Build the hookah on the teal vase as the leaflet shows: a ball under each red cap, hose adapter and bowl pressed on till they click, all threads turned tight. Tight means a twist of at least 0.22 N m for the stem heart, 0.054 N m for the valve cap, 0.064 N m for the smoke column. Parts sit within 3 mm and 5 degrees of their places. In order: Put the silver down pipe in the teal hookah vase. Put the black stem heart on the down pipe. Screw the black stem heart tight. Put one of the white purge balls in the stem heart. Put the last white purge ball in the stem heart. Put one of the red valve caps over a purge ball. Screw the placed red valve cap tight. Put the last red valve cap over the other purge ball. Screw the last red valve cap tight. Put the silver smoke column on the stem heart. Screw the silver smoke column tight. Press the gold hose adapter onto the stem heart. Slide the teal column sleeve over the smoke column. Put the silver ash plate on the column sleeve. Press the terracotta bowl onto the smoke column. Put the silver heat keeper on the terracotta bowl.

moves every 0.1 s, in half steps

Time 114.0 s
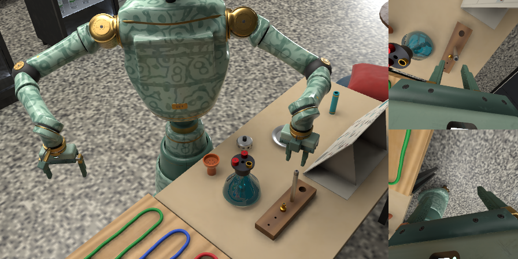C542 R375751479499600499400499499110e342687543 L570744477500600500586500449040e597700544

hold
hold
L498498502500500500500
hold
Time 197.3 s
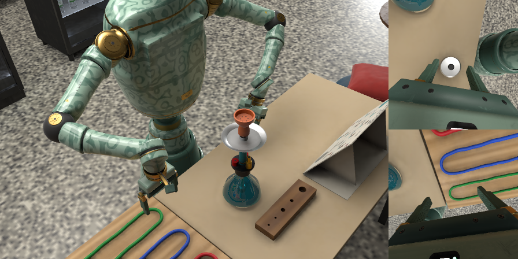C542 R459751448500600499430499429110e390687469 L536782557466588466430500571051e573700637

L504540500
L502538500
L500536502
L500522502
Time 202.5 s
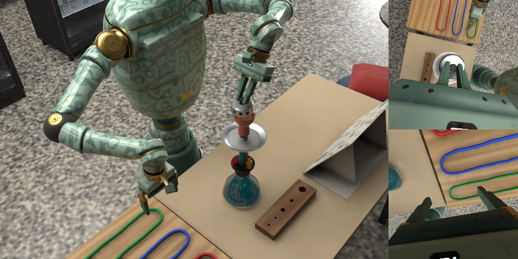C542 R459751448500600499430499429110e390687469 L524686489467588467430500571017e563651576

L504504506
L510510510
L510512512
L508510510
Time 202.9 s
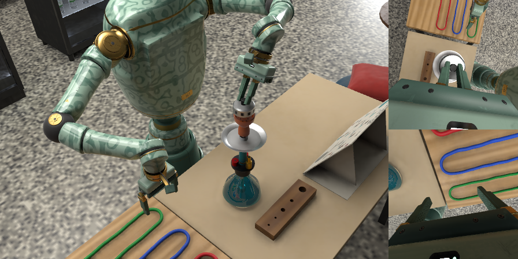C542 R459751448500600499430499429110e390687469 L526688490466588467430500571017e564653577

L504510506
L502512502
L500514500
L500514500
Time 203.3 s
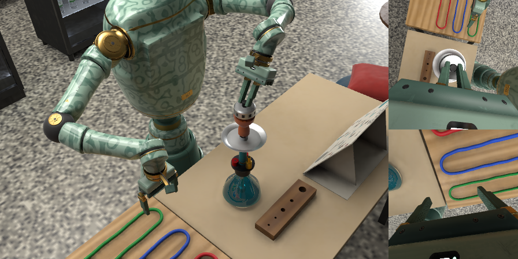C542 R459751448500600499430499429110e390687469 L526691491466588467430500571017e565654578

L500514502
L500512502
hold
hold
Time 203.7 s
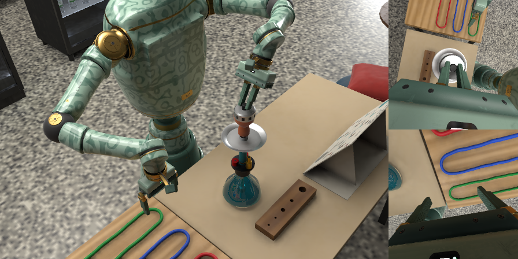C542 R459751448500600499430499429110e390687469 L526694491466588467430500571017e565656578

L500502500500500500540
L500502500500500500540
L500502500500500500540
L498498502500500500534
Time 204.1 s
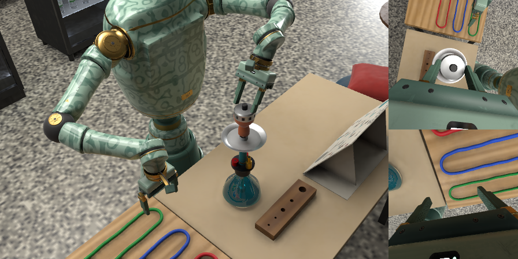C542 R459751448500600499430499429110e390687469 L526694491466588467430500571057e565656578

L498498502
hold
hold
hold
L500476500498500500530
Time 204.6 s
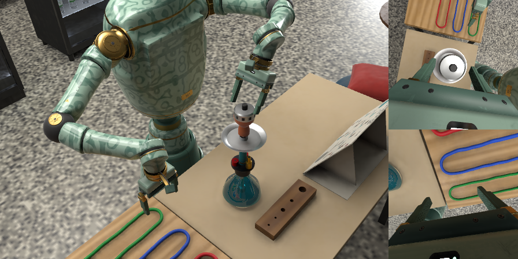C542 R459751448500600499430499429110e390687469 L526694491466588467430500571080e565656578

L498454506
L491446538
L482452573
L477464599e536466573
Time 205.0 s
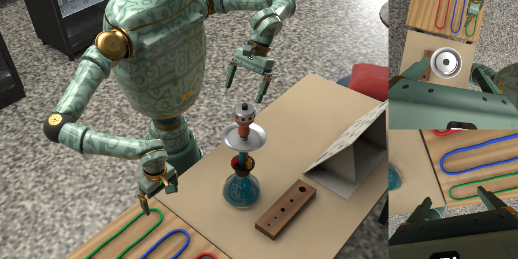C542 R459752447500600499430499429110e390687469 L524684498467588466429501571110e568650584

L474478613502500500500
L472490617
L474500613
L479510589
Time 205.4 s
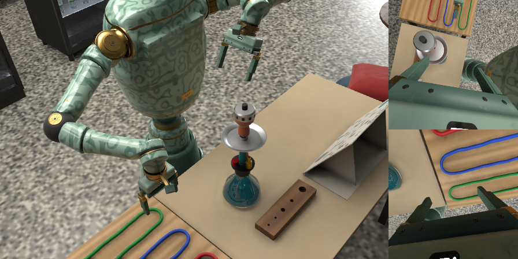C542 R459752448500600499430499429110e390687469 L519682522467588466429501570110e576646601

L486516561
L491512530
hold
hold
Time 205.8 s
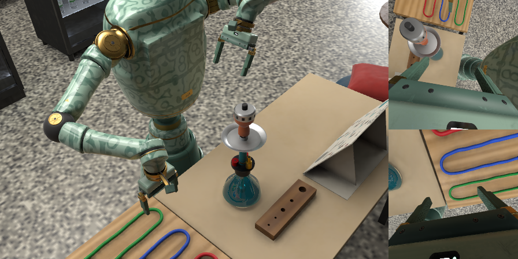C542 R459751448500600499430499429110e390687469 L517684530467588466429500571110e578647607

hold
hold
hold
hold
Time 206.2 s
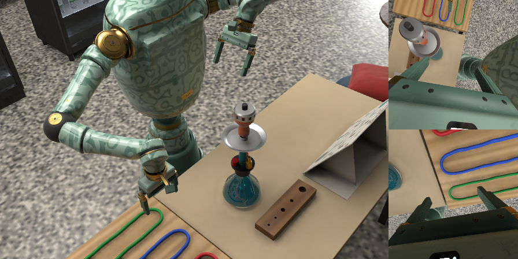C542 R459751448500600499430499429110e391687469 L517684530467588467429500571110e577647607

hold
hold
hold
hold
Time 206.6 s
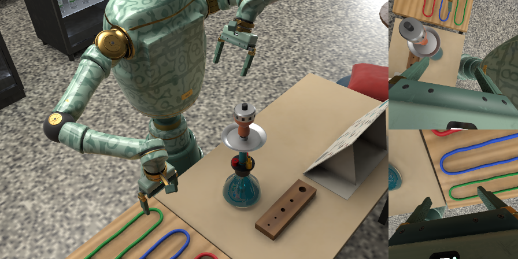C542 R459751448500600499430499429110e391687469 L517684530467588467430500571110e577647607

done
